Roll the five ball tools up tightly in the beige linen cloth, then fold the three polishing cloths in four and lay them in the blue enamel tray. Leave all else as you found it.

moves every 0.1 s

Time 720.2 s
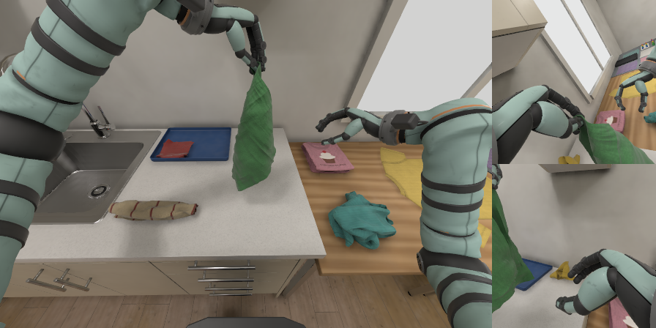C544 R545557337430568520501474597033t512516605i518562606m503562605e599596274 L502521340543590506432536436000t514460602i519453606m504465602e413536302 E500535

R499504498 L499498499500516499500
R499504498 L499498499499516499500
R499504498 L499499498499516500500
R499504498 L499498498500516500500
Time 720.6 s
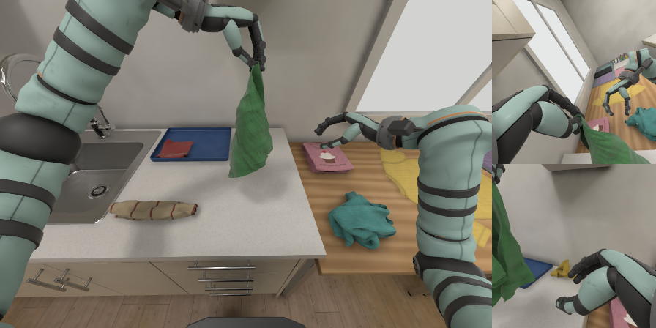C544 R544559337430569520501474597033t512516605i518562606m503562605e598598273 L501521340543590494419536454000t514459602i519453606m504465602e417539304 E500535

R498504497 L499498499500516500500
R498504497 L499498498500516500500
R499504498 L499498498499516499500
R499504498 L499498499499516499500
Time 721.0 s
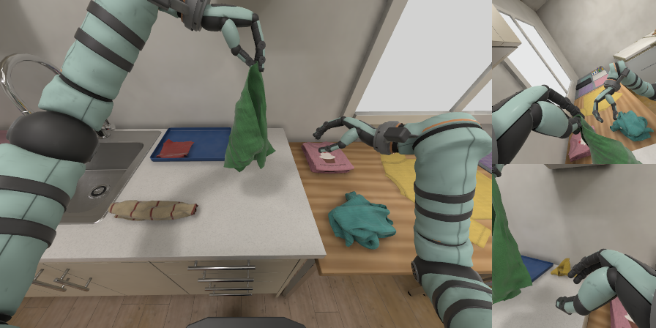C544 R544562336430568520501474596033t512516605i518562606m503562605e597600271 L501521340541590482410536476000t514459602i519453606m504465602e423539305 E500535

R499503498 L499498499500515500500t503477486
R499501498 L499498498500509500500
hold
hold
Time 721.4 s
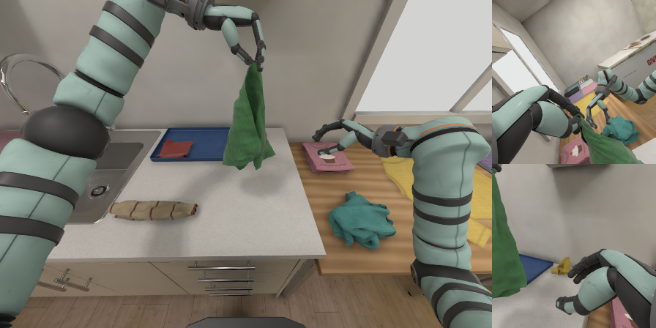C544 R544563336430568520501474596033t512516605i518562606m503562605e596602270 L501521340538589476408537489000t514459602i519453606m504465602e427537306 E500535

hold
hold
hold
hold
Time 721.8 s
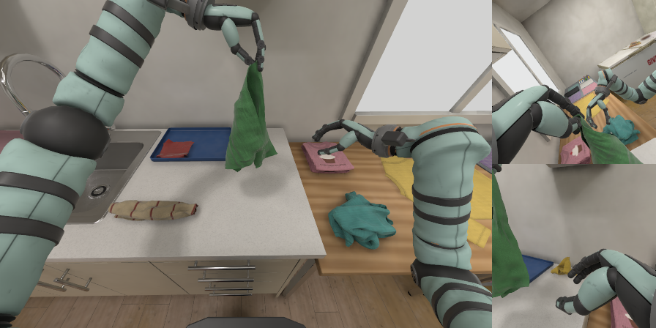C544 R544563336430569519501474597033t512516605i518562606m503562605e597602270 L501521340538589477408537489000t514459602i519453606m504465602e428537306 E500535

hold
hold
hold
hold
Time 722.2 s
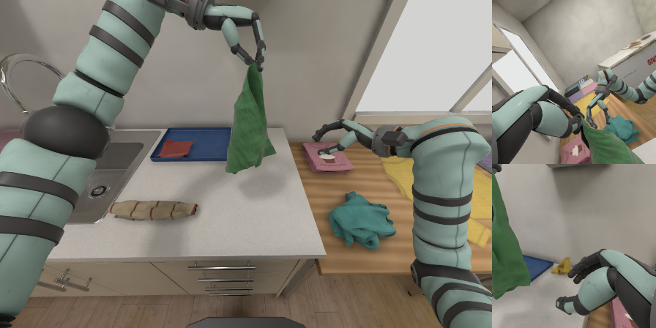C544 R544563336430569519501474597033t512516605i518562606m503562605e597601270 L501521340538589477408537489000t514459602i519453606m504465602e428537306 E500535

hold
hold
R493500503495499501500
R487500507491497502500t501501500i500499500m500499500
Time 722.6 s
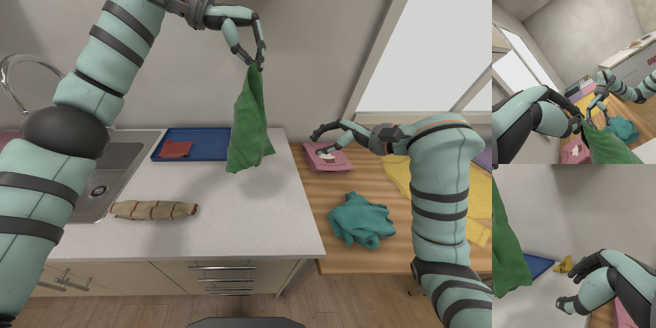C544 R542564337429569515500479598033t512516605i518562606m503562605e597600272 L501521340538589477408537489000t514459602i519453606m504465602e427537306 E500535

R484500508490496502500e495489516
R484501507490496501500m500500501e493489516
R484500507490496501500t500501500i500499500m500499500
R484500507490497502500
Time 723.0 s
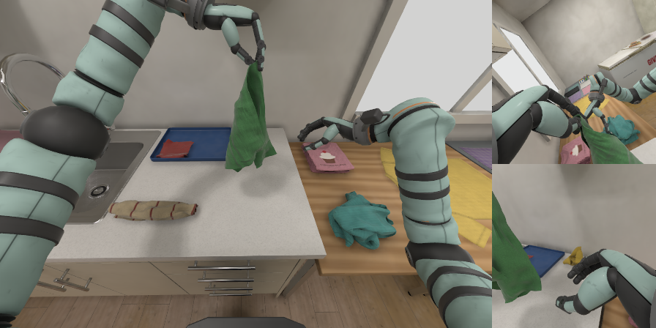C544 R536565340427568501495493600032t513517605i518561606m503562606e595595278 L501521340538589477408537489000t514459602i519453606m504465602e428537306 E500535

R484500507490497502500t500501500i500499500m500498500
R485500508490496502500m500499500
R485501508490496502500t500505499i500496499m500498499
R484501507490497502500t500502500i500498500m500498500
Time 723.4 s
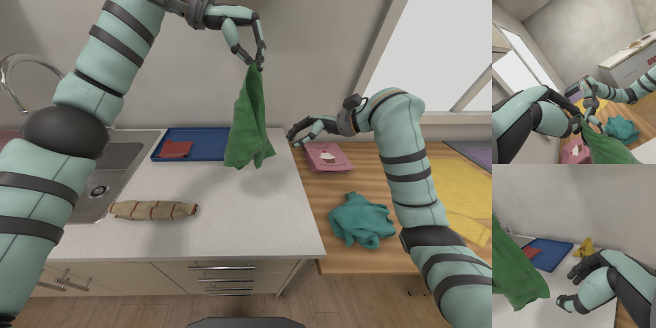C544 R529565344425565486489509599028t513519605i518560605m503560605e592590284 L501521339538589477408537489000t514459602i519453606m504465602e428537306 E500535

R484501507490497501500t500504500i500497500m500498500
R485501506491497501500t500507498i500496499m500497499e486493513
R488502502495498501500t500499500i500501500m500500501
R490503498i500502500m500501500
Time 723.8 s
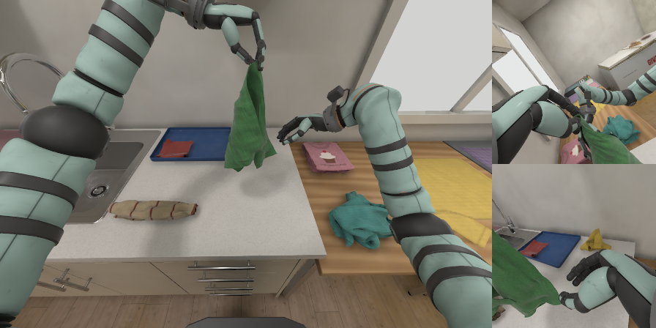C544 R523567346425560474484521596022t513523604i518557605m503558605e588587288 L501521339538589476408537489000t514459602i519453606m504465602e428537306 E500535

R492504496
R492504496
R492504496
R492505496
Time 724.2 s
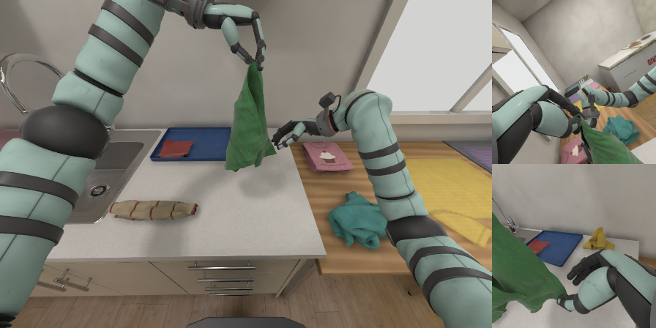C544 R519569345424561475485521597026t513520604i518558605m503559605e586589288 L501521339538589477408537489000t514459602i519453606m504465602e428537306 E500535

R492505496
R492504496
R492504496
R493504496
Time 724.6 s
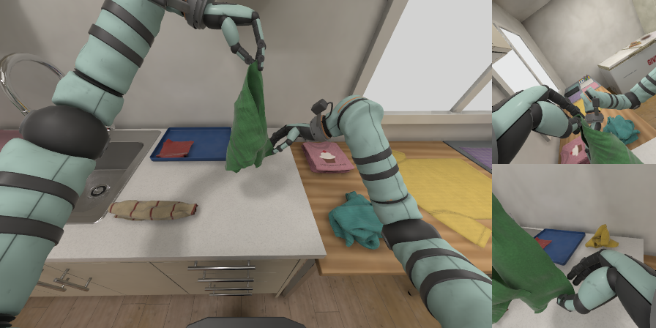C544 R516572344424560475484521597026t513520604i518559605m503559605e585591287 L501521339538589477408537489000t514459602i519453606m504465602e428537306 E500535

R496502497
hold
hold
Rt500503500i500498500m500498500
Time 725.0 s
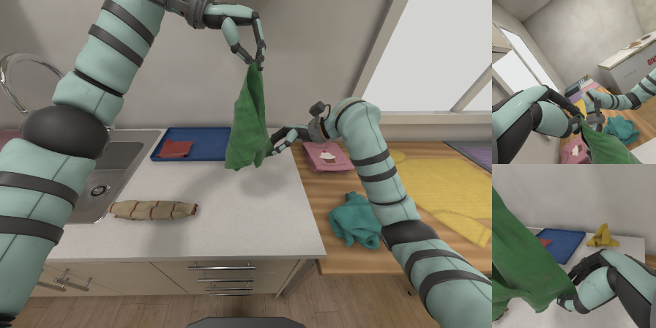C544 R515573343424561475485521597026t513520604i518558605m503559605e585592287 L501521339538589477408537489000t514459602i519453606m504465602e428537306 E500535

Rt500504499i500499500m500499500
Rt501511498i500495499m500497500
Rt500501500i500501500m500501500
Rt500505499i500496499m500498499
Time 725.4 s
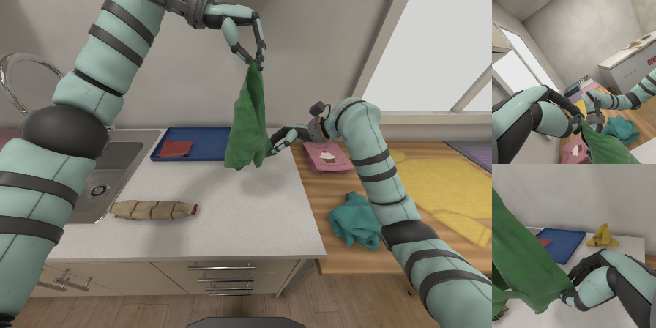C544 R515573343424561475485521597016t513527603i518555604m503556604e585592287 L501521339538589477408537489000t514459602i519453606m504465602e428537306 E500535

Rt499497501i500500501m500498500
Rt500501500i500499500m500499500
Rt501512496i500493498m500496499
Rt500498500i500499500m500500501
Rt500505499i500496500m500498500
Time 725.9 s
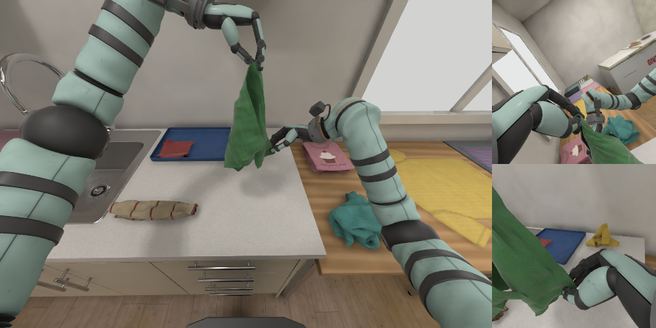C544 R515573343424561475485521597010t513530603i518552604m503554605e585592287 L501521339538589477408537489000t514459602i519453606m504465602e428537306 E500535

Rt499494503i500502502m500500501
Rt500498501i500501500m500499500
Rt501509497i499493498m500495499
Rt500501500i500499500m500499500
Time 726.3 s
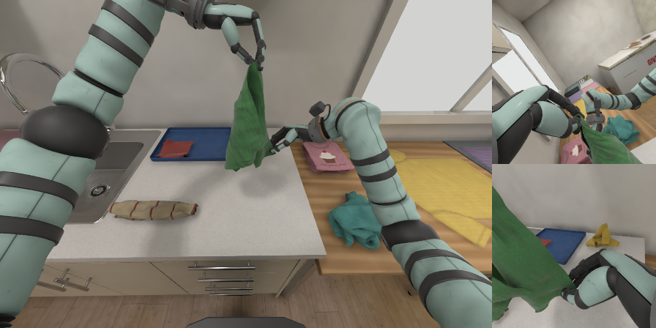C544 R515573343424561475485521597005t513533603i517549604m503551605e585592287 L501521339538589477408537489000t514459602i519453606m504465602e428537306 E500535

Rt500507498i500495499m500498499
Rt499494502i500502501m500500501
Rt500501500i500499500m500499500
Rt500496502i500501501m500499501
Rt500501500i500499500m500499500
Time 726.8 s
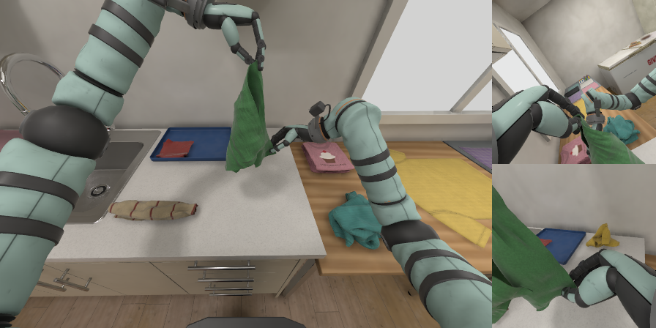C544 R515573343424561475485521597006t513531604i517549605m504551605e585592287 L501521339538589477408537489000t514459602i519453606m504465602e428537306 E500535

Rt501510497i500493498m500496499
Rt500502500i500497500m500495500
Rt500501501i500498501
Ri500497500m500496500
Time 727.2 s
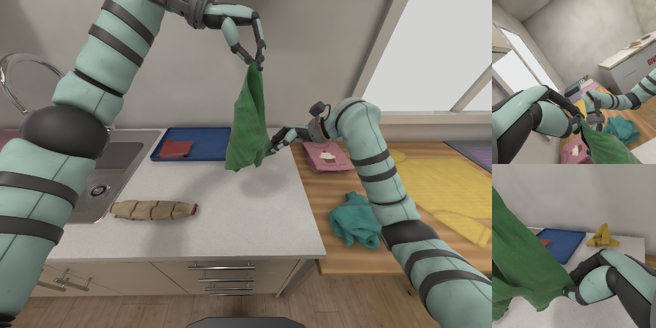C544 R515573343424561475485521597000t513534604i518546605m504546605e585592287 L501521339538589477408537489000t514459602i519453606m504465602e428537306 E500535

Rt500503501i500495500m500495500
Rt500504500i500495499m500495500
Rt500506500i500494499m500495500
Rt500508499i500496499m500498499
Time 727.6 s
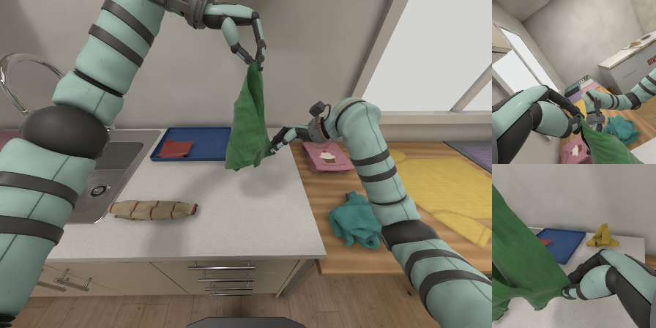C544 R515573343424561475485521597000t513534606i518543606m503542606e585592287 L501521339538589477408537489000t514459602i519453606m504465602e428537306 E500535

Rt501517493i499489496m500495497
Rt503531486i497480490m501489494
Rt504537481i496476487m502486493
hold
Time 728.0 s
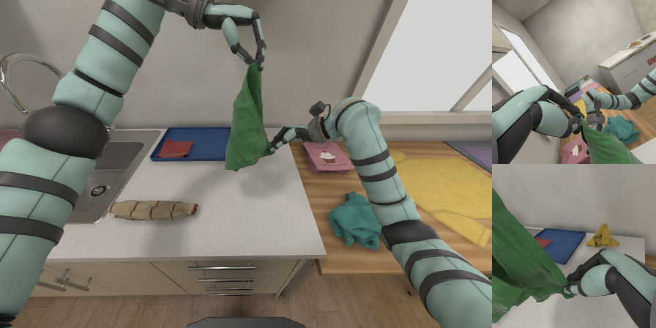C544 R515573343424560475485521597000t513537605i519542605m503541606e585592287 L501521339538589477408537489000t514459602i519453606m504465602e428537306 E500535

hold
hold
R499499499
hold
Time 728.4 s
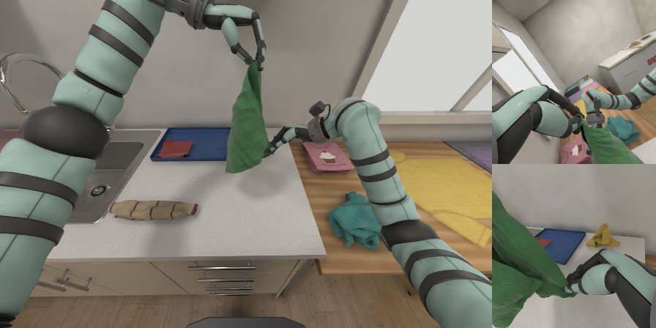C544 R515573344424560475484521597000t512539605i519542606m503538605e584592287 L501521339538589477408537489000t514459602i519453606m504465602e428537306 E500535

hold
hold
hold
hold
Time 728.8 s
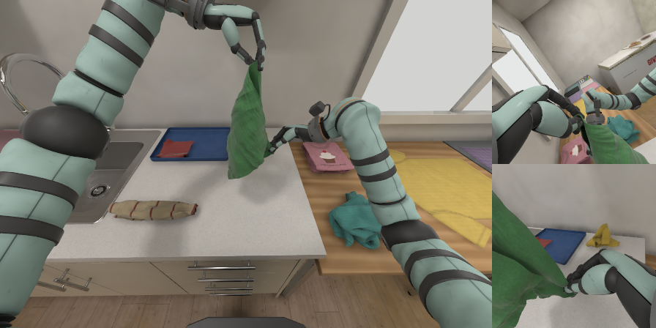C544 R515573344424560475484521597000t512539605i519542606m503538605e584592287 L501521339538589477408537489000t514459602i519453606m504465602e428537306 E500535

hold
hold
hold
hold
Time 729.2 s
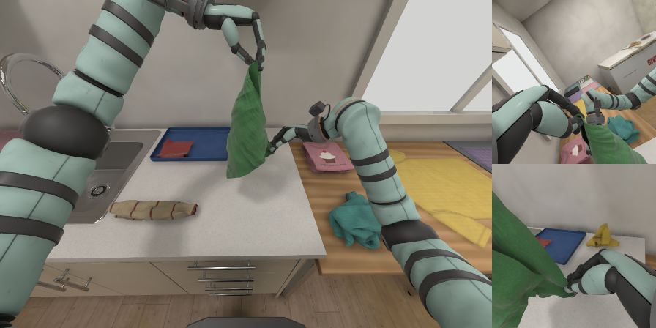C544 R515573344424560475484521597000t512539605i519542606m503538605e584592287 L501521339538589477408537489000t514459602i519453606m504465602e428537306 E500535

hold
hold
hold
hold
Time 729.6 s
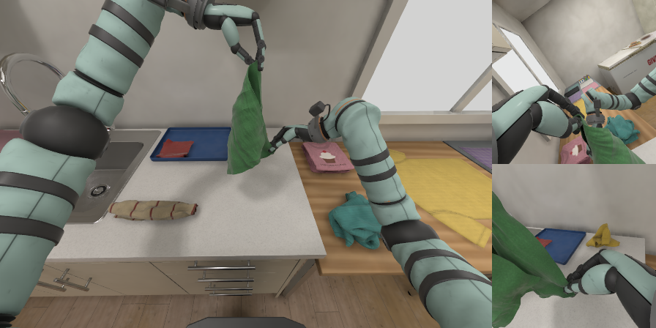C544 R515573344424560475484521597000t512539605i519542606m503538605e584592287 L501521339538589477408537489000t514459602i519453606m504465602e428537306 E500535

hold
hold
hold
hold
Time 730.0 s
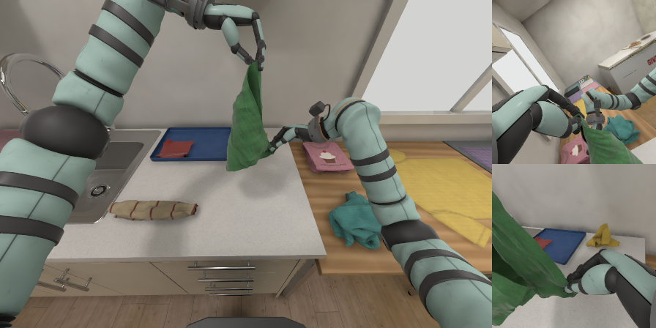C544 R515573344424560475484521597000t512539605i519542606m503538605e584592287 L501521339538589477408537489000t514459602i519453606m504465602e428537306 E500535

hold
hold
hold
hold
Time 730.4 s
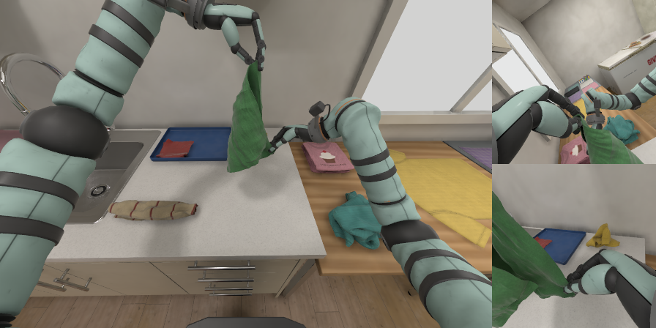C544 R515573344424560475484521597000t512539605i519542606m503538605e584592287 L501521339538589477408537489000t514459602i519453606m504465602e428537306 E500535

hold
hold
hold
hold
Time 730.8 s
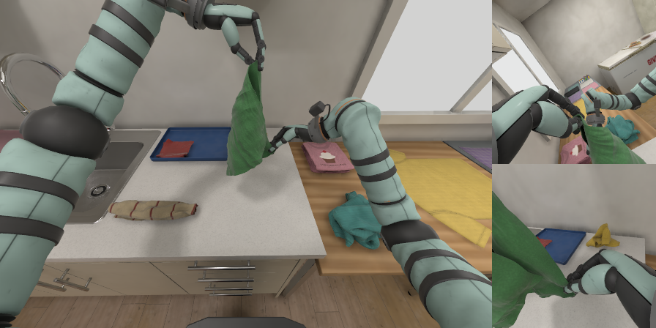C544 R515573344424560475484521597000t512539605i519542606m503538605e584592287 L501521339538589477408537489000t514459602i519453606m504465602e428537306 E500535

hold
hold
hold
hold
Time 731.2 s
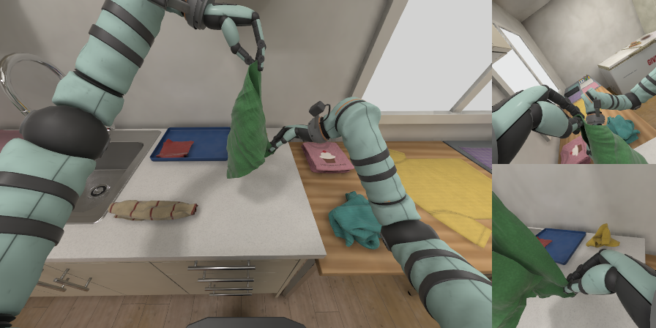C544 R515573344424560475484521597000t512539605i519542606m503538605e584592287 L501521339538589477408537489000t514459602i519453606m504465602e428537306 E500535

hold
R503493503503494497500 L499501493502500502500
R507487507506488494500 L498505488503501504500
R508485508507486493500 L497506488504501504500
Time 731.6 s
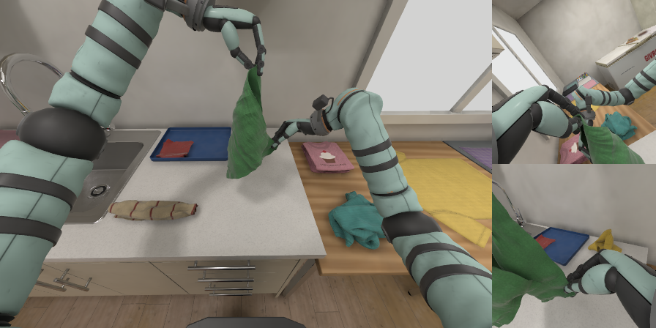C544 R517570345430565471476518596000t512539605i519542606m503538605e584588290 L501522337535591479406534490000t514459602i519453606m504465602e426538306 E500535

R508486508507486493500i496476487e493480513 L497506488504501503500
R508486508506486493500t505532482e491480513 L498506487503501504500
R507485508506486493500 L498506486503502504500
R508485507507486493500 L498506487504502504500
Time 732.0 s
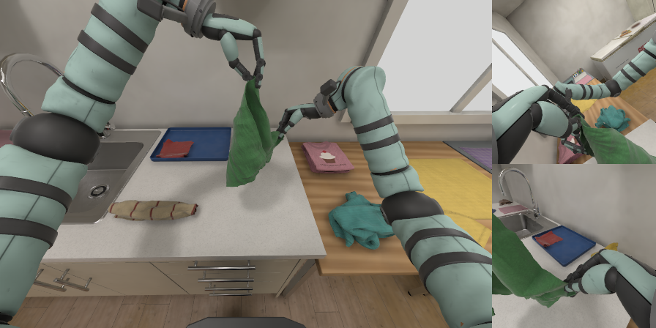C544 R521565349445575463457512590000t512541604i519543606m503538605e582578295 L500526332530594483405529493000t514459602i519453606m504465602e422539305 E500535

R508486507507486493500 L498506487504501504500
R508486507507486493500 L498506487503501504500
R507485507507486493500 L498505487503501504500
R507486507507486493500 L498505487504501504500
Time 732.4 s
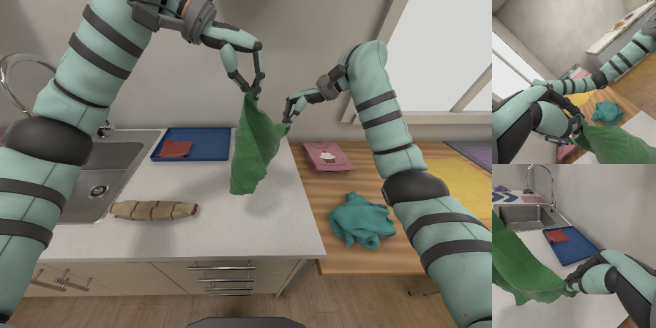C544 R526559353464585461438509578000t512542604i519543606m503538605e579567300 L499529326523597489403523496000t514459602i519453606m504465602e419540305 E500535

R506487506507486493500 L499506487504502503500
R499487503508486495500 L502506486504501503500
R491489501509487497500 L505507486504500504500
R488490499509487497500 L507507486504500504500
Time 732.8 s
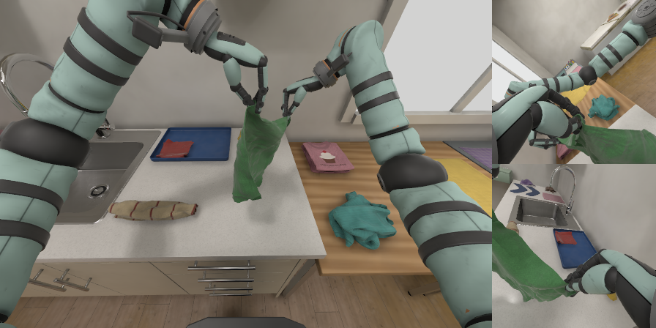C544 R525555356478591466423505564000t512542604i519543606m502539605e574559302 L500533321518598495402518499000t514459602i519453606m504465602e418541304 E500535

R488490499509486497500 L508507486504501504500
R488490499509486498500 L508507486504501504500
R488490498510486498500 L507507486504500504500
R488490498510486498500 L507507486504500504500
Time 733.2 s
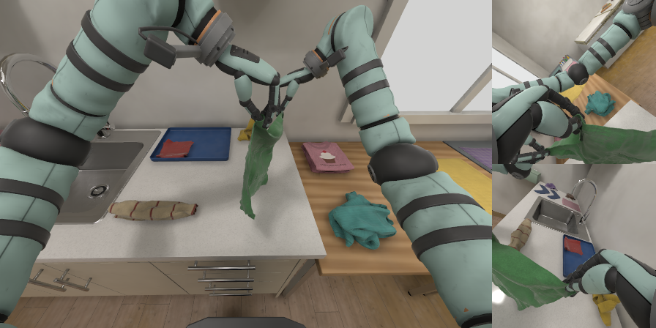C544 R520551356488596476411500545000t511542604i519543606m502539605e568555304 L503537316512599502401512500000t514459602i519453606m504465602e419540304 E500535

R488490499509487498500e480491503 L508507485504501504500
R487490499509486498500 L508507485504501504500
R488491498509486498500 L507507486504500504500
R489490498509487497500 L507507486504500504500e507501502
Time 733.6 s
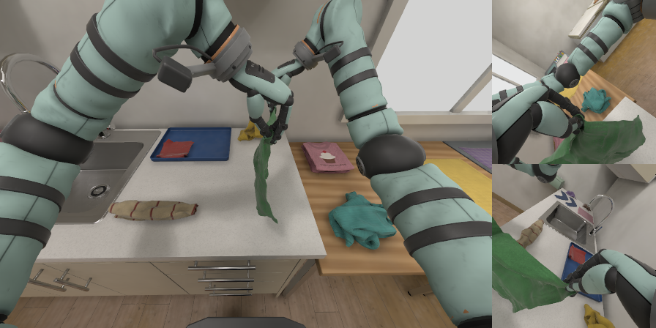C544 R516548357494599485404499528000t511542604i519543606m502539605e561550306 L506540311506600507400506501000t514459602i519453606m504465602e420539305 E500535

R489490498509487498500 L508507486504500504500
R489491499509486498500 L508507486504500504500
R489491499509487498500 L507507487504501503500
R494494498506492499500 L504504491
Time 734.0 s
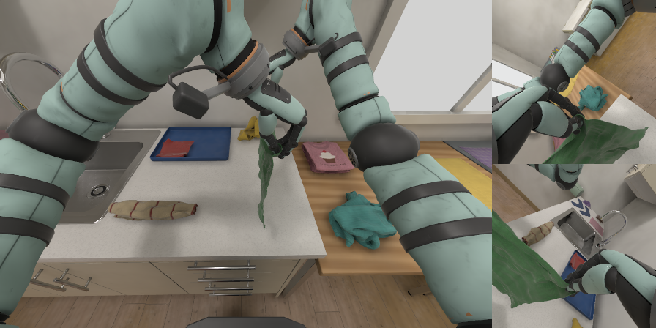C544 R510544357500600499400500506000t511542604i519543606m502539605e555545306 L509544305501599514400501502000t514459602i519453606m504465602e423537305 E500535

R498497497 L501500496
R500498498
hold
hold
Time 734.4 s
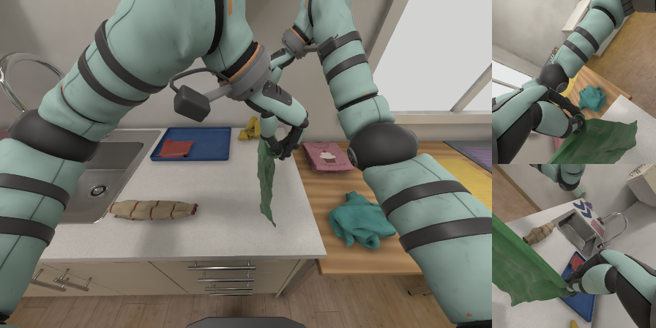C544 R510544357500600500400500505000t511542604i519543606m502539605e554545306 L509544305501599514400501502000t514459602i519453606m504465602e424537305 E500535

hold
hold
hold
hold
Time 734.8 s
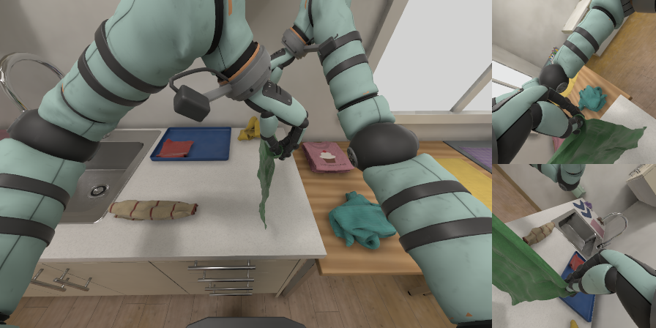C544 R510544357500600500400500505000t511542604i519543606m502539605e554545306 L509544305501599514400501502000t514459602i519453606m504465602e424537305 E500535

hold
hold
hold
hold
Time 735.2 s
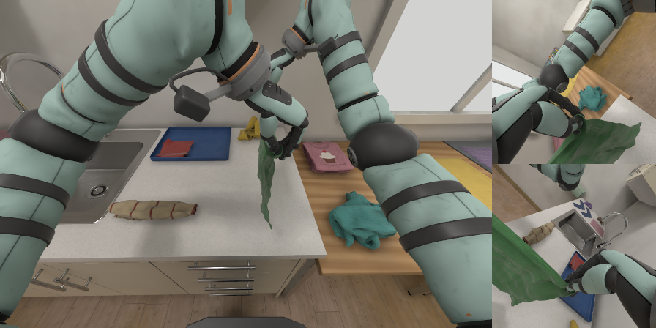C544 R510544357500600500400500505000t511542604i519543606m502539605e554545306 L509544305501599514400501502000t514459602i519453606m504465602e424537305 E500535

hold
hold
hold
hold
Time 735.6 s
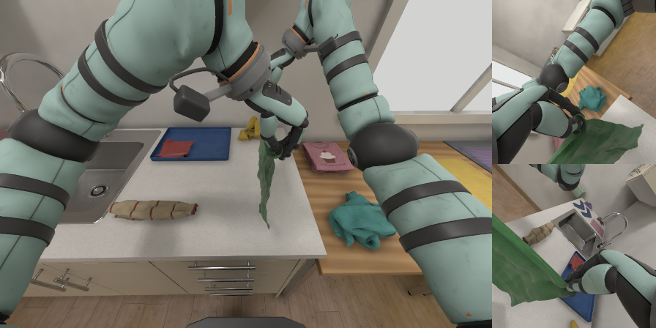C544 R510544357500600500400500505000t511542604i519543606m502539606e554545306 L509544305501599514400501502000t514459602i519453606m504465602e424537305 E500535

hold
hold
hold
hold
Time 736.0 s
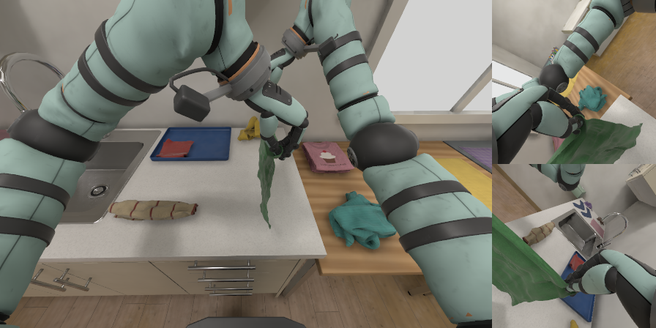C544 R510544357500600500400500505000t511542604i519542606m502540606e554545306 L509544305501599514400501502000t514459602i519453606m504465602e424537305 E500535

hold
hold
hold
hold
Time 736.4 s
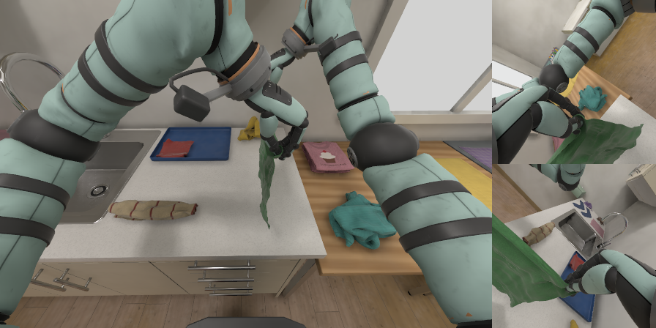C544 R510544357500600500400500505000t511542604i519542606m502540606e554545306 L509544305501599514400501502000t514459602i519453606m504465602e424537305 E500535

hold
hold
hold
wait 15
R503503499 L502503499
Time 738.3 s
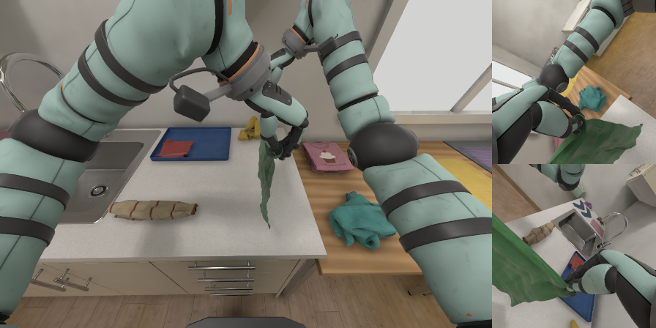C544 R510544357500600500400500505000t511542604i519542606m502540606e554545306 L509544305501599514400501502000t514459602i519453606m504465602e424537305 E500535

R505508500 L505508499
R506510500 L506510500
R507511500 L506510500
R506510500 L506510500
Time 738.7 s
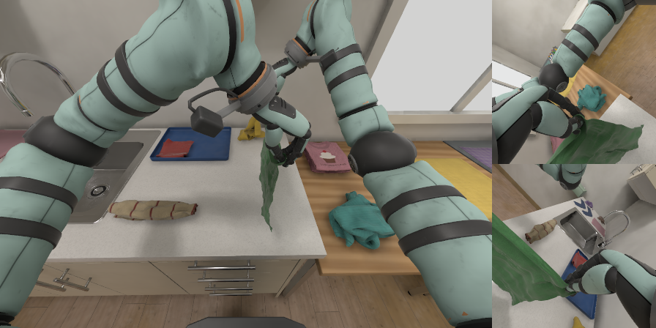C544 R512549358500600500400500505000t511542604i519542606m502540606e556549306 L512549305501599514400501502000t514459602i519453606m504465602e425540306 E500535

R505510500 L505510500
R502509499 L501509499
R499508498 L498508498
R498507498 L497508498
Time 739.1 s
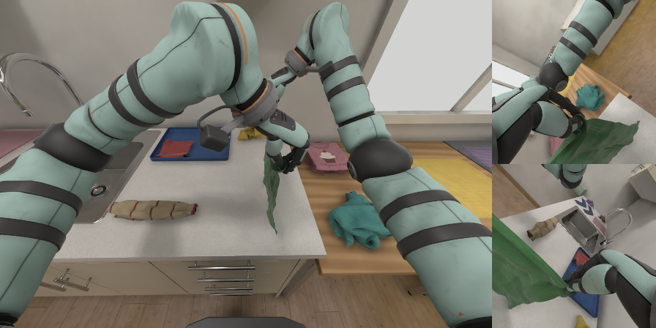C544 R513554358500600500400500505000t511542604i519542606m502540606e557553306 L512554306501599514400501502000t514459602i519453606m504465602e425544306 E500535

R497508499 L497508498
R497508499 L497507498
R498507498 L498507499
R499504498 L499504499
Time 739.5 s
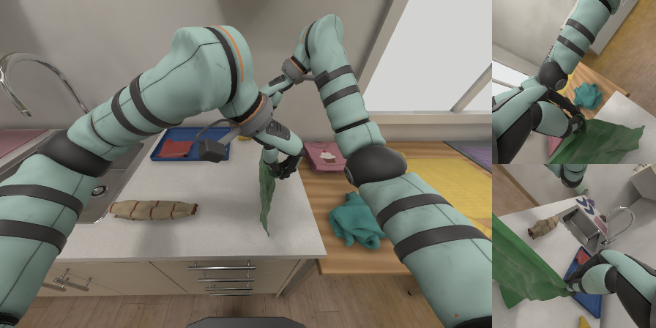C544 R512558358500600500400500505000t511542604i519542606m502540606e557556306 L511558306501599514400501502000t514459602i519453606m504465602e424547306 E500535

hold
hold
hold
hold
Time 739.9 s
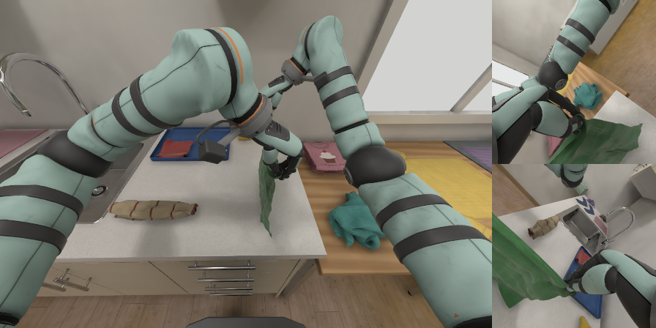C544 R512558358500600500400500505000t511542604i519542606m502540606e557557306 L511558306501599514400501502000t514459602i519453606m504465602e424547306 E500535

hold
hold
hold
hold
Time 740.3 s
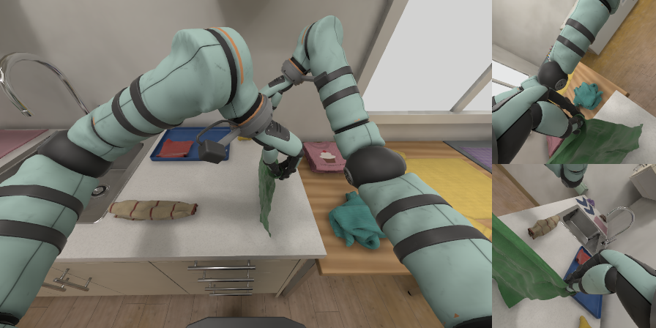C544 R512558358500600500400500505000t511542604i519542606m502540606e557557305 L511558306501599514400501502000t514459602i519453606m504465602e424547306 E500535

hold
hold
hold
hold
hold
